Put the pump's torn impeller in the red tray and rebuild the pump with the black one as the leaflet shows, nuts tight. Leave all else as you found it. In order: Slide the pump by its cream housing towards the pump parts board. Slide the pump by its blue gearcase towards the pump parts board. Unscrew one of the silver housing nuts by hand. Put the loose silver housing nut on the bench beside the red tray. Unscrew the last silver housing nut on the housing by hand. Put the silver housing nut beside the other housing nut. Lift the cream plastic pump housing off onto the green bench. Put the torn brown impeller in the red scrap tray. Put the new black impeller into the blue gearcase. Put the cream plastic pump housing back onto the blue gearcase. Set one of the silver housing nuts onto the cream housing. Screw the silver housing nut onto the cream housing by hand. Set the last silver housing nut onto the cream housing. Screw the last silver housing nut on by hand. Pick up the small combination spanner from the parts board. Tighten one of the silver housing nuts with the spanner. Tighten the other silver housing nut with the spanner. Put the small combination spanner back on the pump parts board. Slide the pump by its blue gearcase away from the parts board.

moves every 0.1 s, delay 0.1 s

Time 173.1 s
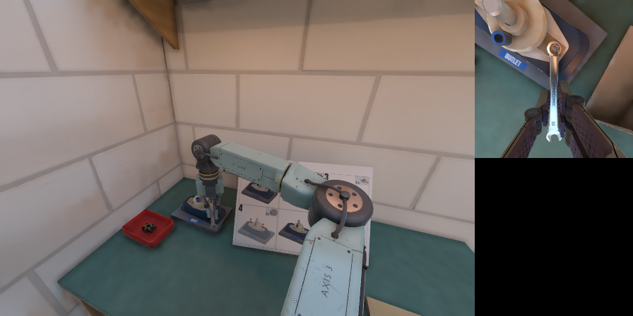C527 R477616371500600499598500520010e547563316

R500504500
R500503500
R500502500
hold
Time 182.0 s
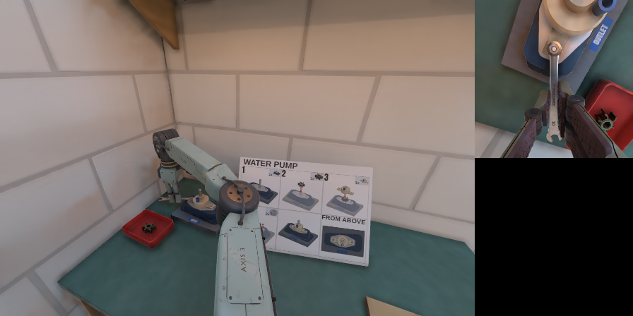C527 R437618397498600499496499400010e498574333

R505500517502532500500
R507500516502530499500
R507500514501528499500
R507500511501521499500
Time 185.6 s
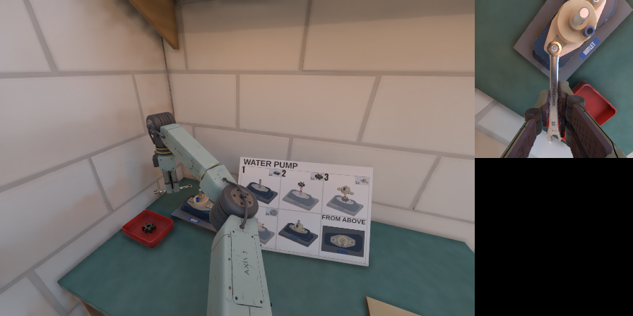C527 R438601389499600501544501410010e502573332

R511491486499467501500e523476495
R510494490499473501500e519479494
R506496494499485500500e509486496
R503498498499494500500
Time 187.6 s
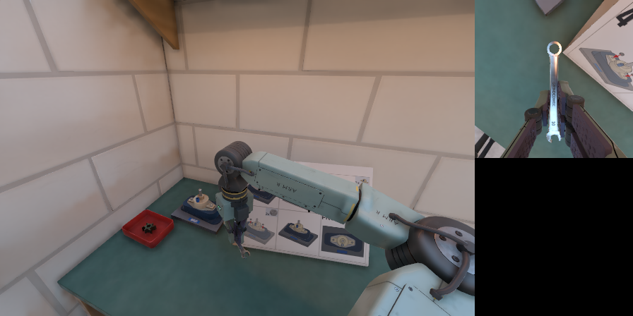C527 R503610337500600500582500558010e577565282

R551514459499469499500e527506432
R552514459499468500500e524513427
R552514460499468500500e516509424
R552515459499468500500e509515424
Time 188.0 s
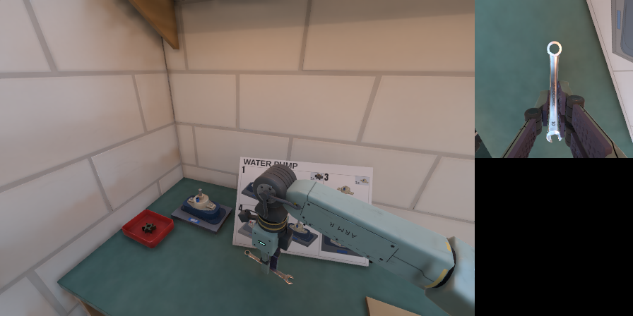C527 R521616322501600500554500584010e586568261

R551514459500469499500e501510421
R549514461500470499500e495512425
R540510469500476499500
R530508476499481499500e492510458
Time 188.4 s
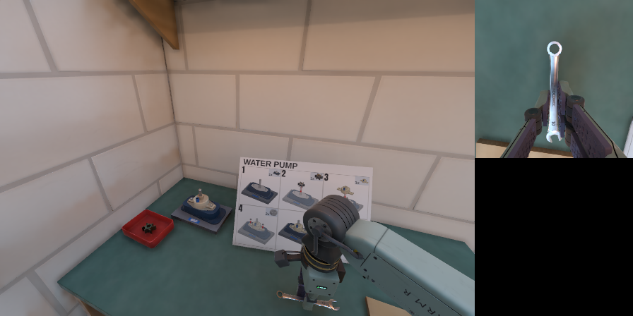C527 R544622304501600500507500600010e586576223

R517504487499490499500e494499478
hold
R501500500
R500500500500500500500
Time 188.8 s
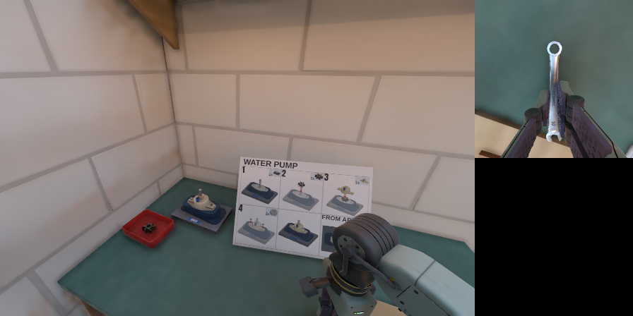C527 R551624299501600500495500600010e585576217

hold
B500500499
B500500492
B500500478
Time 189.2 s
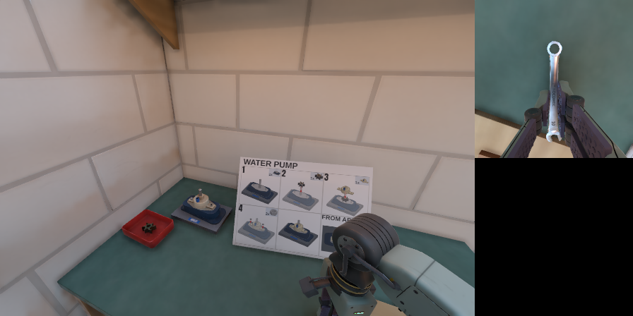C527 R551624299501600500495500600010e585576216

B500500462
B500500448
B500500439
B500500432
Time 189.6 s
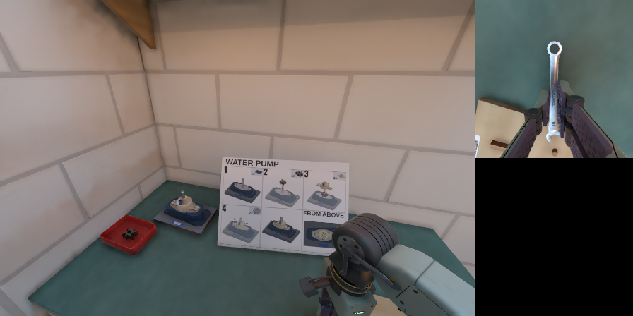C527 R551624299501600500495500600010e585576215

B500500428
B500500431
B500500434
B500500443
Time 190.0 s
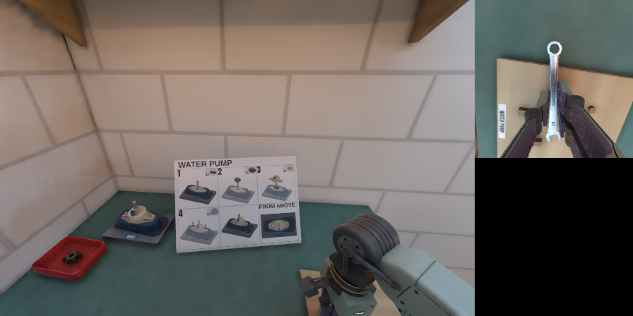C527 R551624299501600500495500600010e585576215

B500500454
B500500470
B500500486
hold
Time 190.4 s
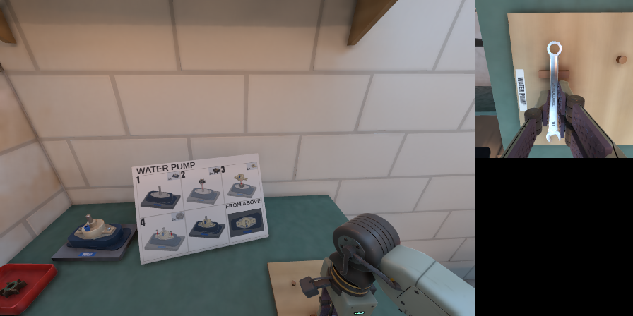C527 R550624299501600500495500600010e585576217

hold
hold
hold
hold
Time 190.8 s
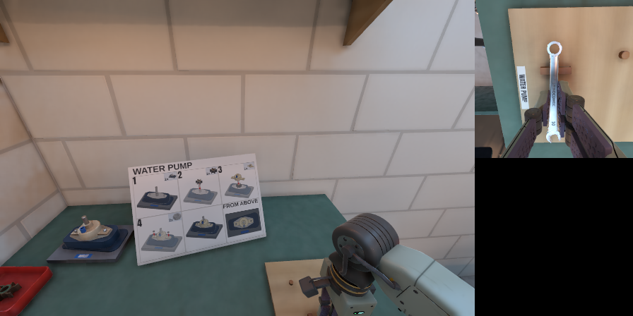C527 R550624299501600500495500600010e585576217

R500502500
R500504501500499500500
R499505502
R499505502500499500500
R499506501500499500500
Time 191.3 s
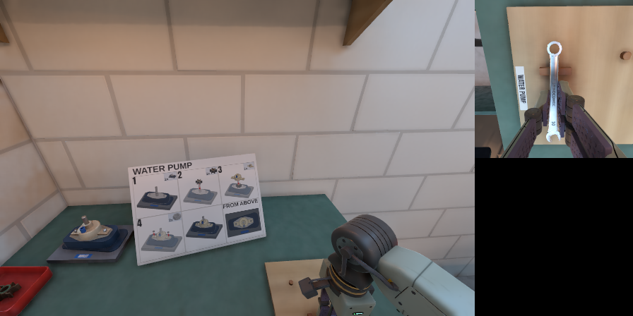C527 R550626300501600500494500600010e585577218

R500506500
R500506500
R500505500
R500505500
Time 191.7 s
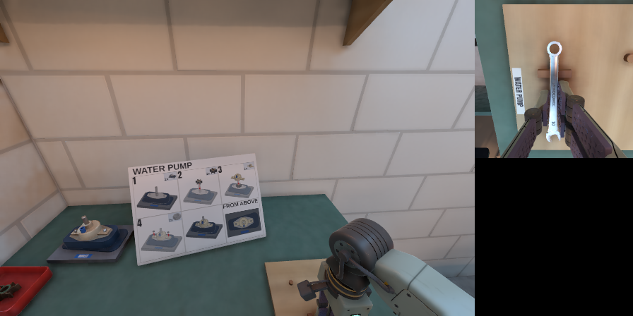C527 R550628300501600500493500600010e585578218

hold
hold
R500500500
hold
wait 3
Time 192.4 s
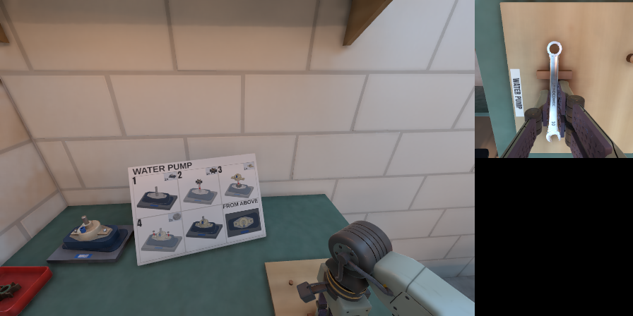C527 R550629300501600500493500600010e585578217

hold
R500500500500500500516
hold
hold
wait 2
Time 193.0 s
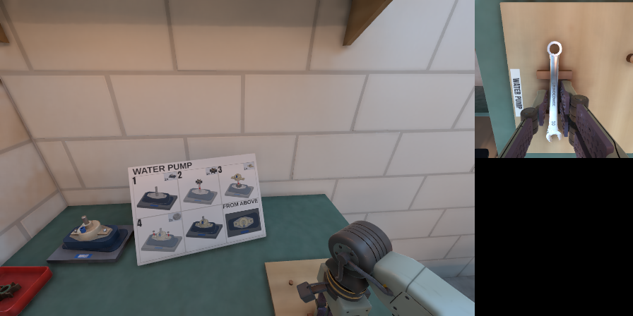C527 R550629300501600500493500600025e585578217

hold
R500494500
R500482500
R500473500
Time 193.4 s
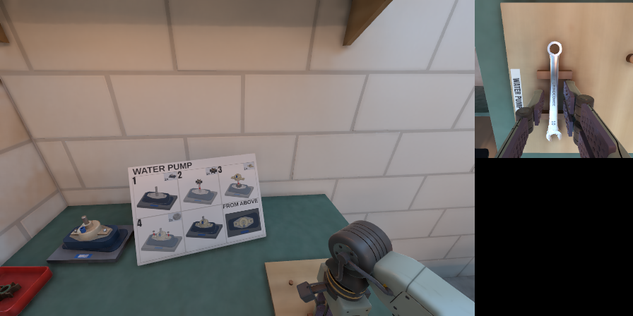C527 R550627300501600500493500600026e585577218

R500472500e497480501
R500479500e496479499
R500490500
R500497500
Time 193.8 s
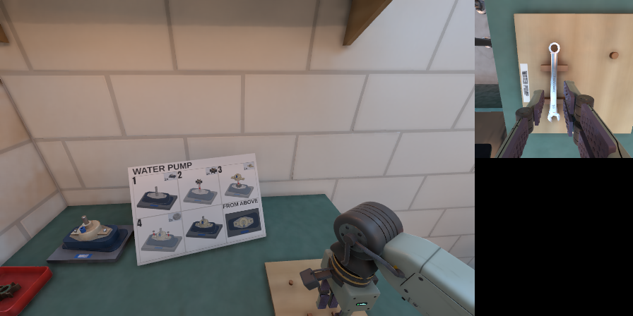C527 R550618300502600500493500600026e584570218

hold
hold
B500500503
B500500513
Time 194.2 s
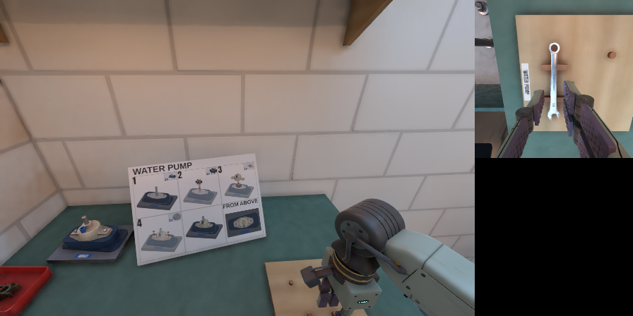C527 R550617300501600500493500600026e584570217

B500500527
B500500541
B500500553
B500500562
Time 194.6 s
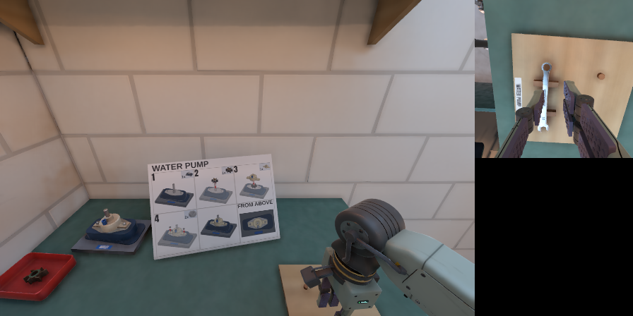C527 R550617300501600500493500600026e584570217

B500500569
B500500573
B500500574
B500500572
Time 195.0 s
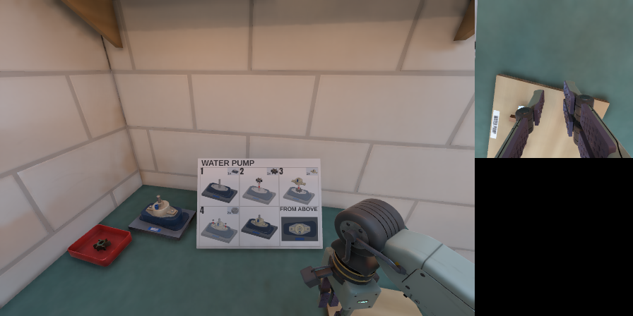C527 R550617300501600500493500600026e584569218

B500500567
B500500558
B500500548
B500500535
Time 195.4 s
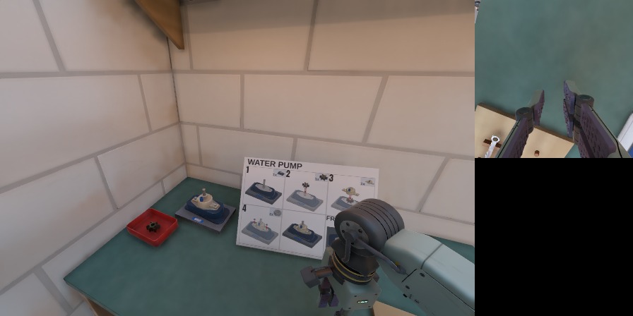C527 R550617300502600500493500600026e585569216

B500500522
hold
hold
hold
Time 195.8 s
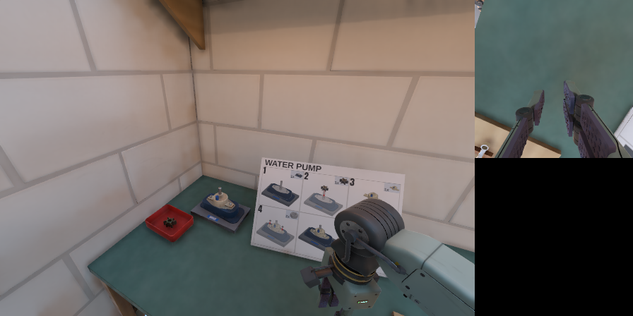C527 R550617300502600500493500600026e584569218

hold
hold
R490496510500502501540
R479491522500504501540
R467488535500506502540
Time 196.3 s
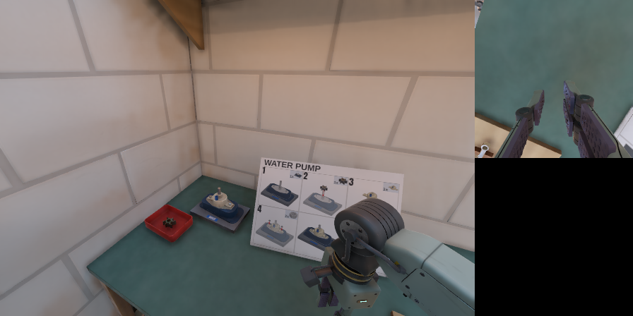C527 R548616302500600500495500600028e585567224

R460487542500508503540
R456488546500509503540
R454488548501509503540
R455490547501509503534
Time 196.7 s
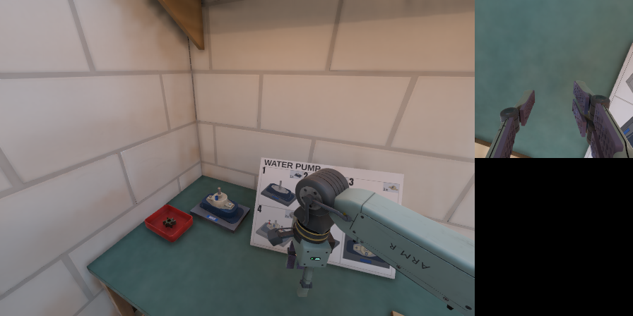C527 R531611320498600499506501600060e584557250

R455489547501509504500e487496564
R456490547501509504500e485502562
R456490547502509504500e479497557
R456489549502509503500e474496556
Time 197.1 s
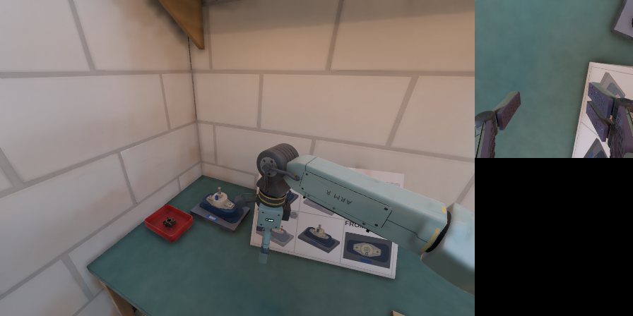C527 R515607337493600500518501598090e579555270

R459490550502509503500e473507556
R462490553502510503500e470507552
R467490556502510503500
R472489559502509503500
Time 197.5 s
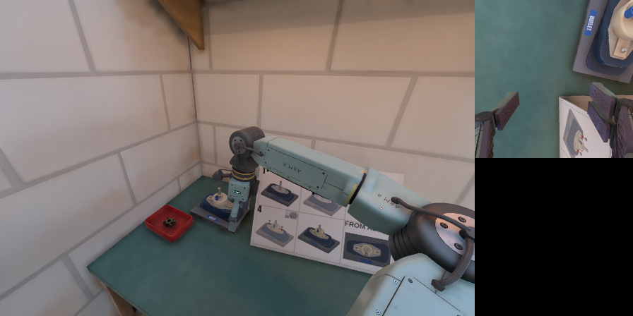C527 R497602357489599502531501595090e567556293

R478490559502509503500
R484493555503508503500
R489497546503507502500
R492506535502505501500
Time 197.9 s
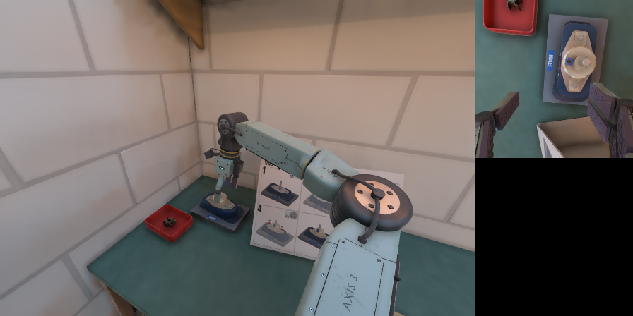C527 R486598383485599506543501590090e549556311

R495515525502504501500
R499514513
R501505505
hold
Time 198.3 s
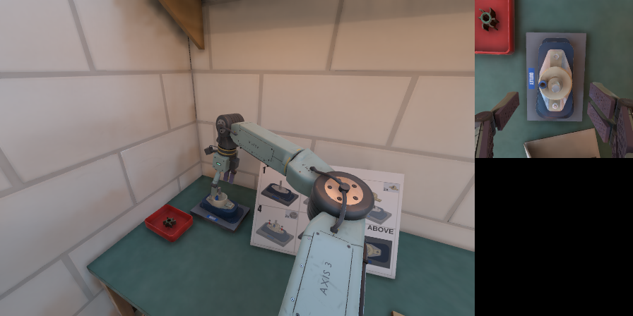C527 R484602392485599508548500588090e545558315

hold
hold
hold
R501509500500501500494
R501518500
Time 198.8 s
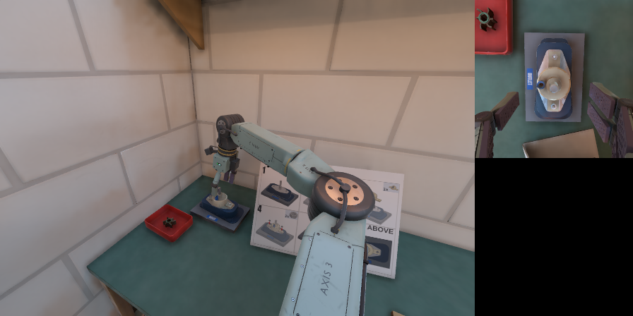C527 R484602392485598509548500588090e546559315

R501529500
R500534500
R500535500
R500531500
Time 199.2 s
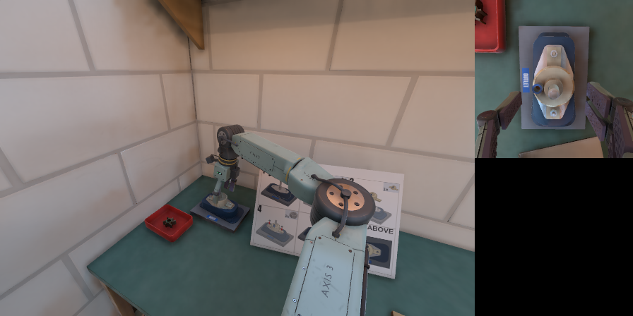C527 R484614392485598508548500588084e548564315

R500525500
R500517500
R501509500
hold
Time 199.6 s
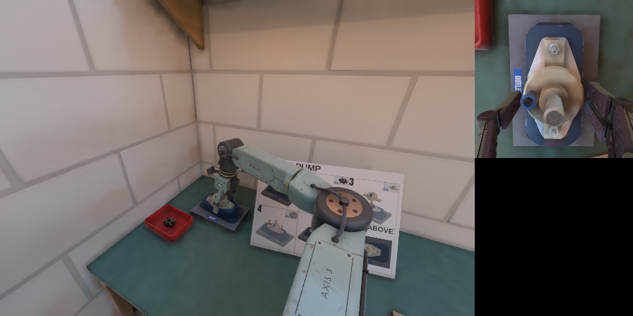C527 R484624392485598508548500588084e549568316

R500500500
R499500500500500500460
R500500500500500500460
R500500500500500500460
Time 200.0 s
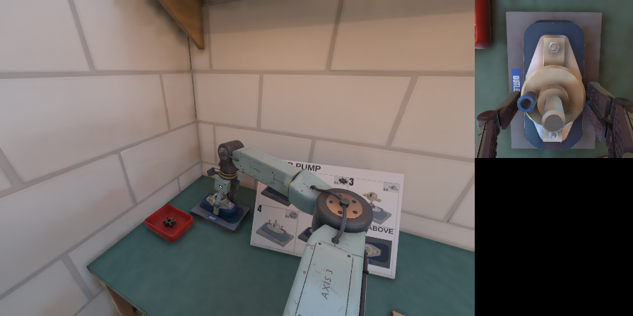C527 R484624392485598508548500587081e549568316

R500499500500500500460
R500500500500500500460
R500500500500500500490
R500500500500500500490
